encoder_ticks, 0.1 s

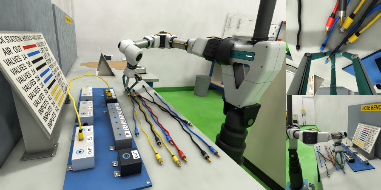R joints 111 69 -111 108 -111 100 -144, 475 -467 14, 1 -50 -87, 100 2 0, 4, tips 0 -12 200, 5 3 199, -7 3 200. Torso joints 275. Base. Camera 682 523 354, -29 -89 -35, -96 29 6
3315,2837,782,3280,780,3186,409,4,0,-12,200,5,3,199,-7,3,200,275,0,0,2048

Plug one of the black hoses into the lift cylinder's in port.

3297,2761,750,3302,709,3261,497,3,0,-13,200,7,4,200,-2,1,199,275,0,0,2048
